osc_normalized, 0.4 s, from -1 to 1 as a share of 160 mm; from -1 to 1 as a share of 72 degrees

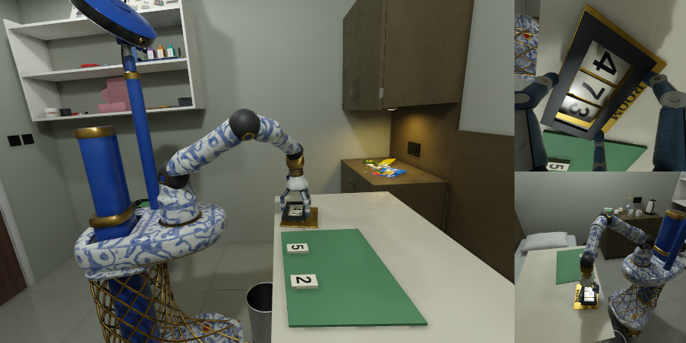R 548 48 43, 6 -1 -100, 91 -40 5, 132, tips 0 -72 146, 65 37 147, -66 36 146. Base. Camera 225 -896 462, 15 96 -24, 98 -17 -8

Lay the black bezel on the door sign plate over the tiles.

[-0.003, 0.004, -0.031, 0.000, 0.000, 0.000, -0.65, 0.000, 0.000, 0.000, 0.000, 0.000, 0.000, 0.000, 0.000, 0.000, 0.000, 0.000, 0.000]
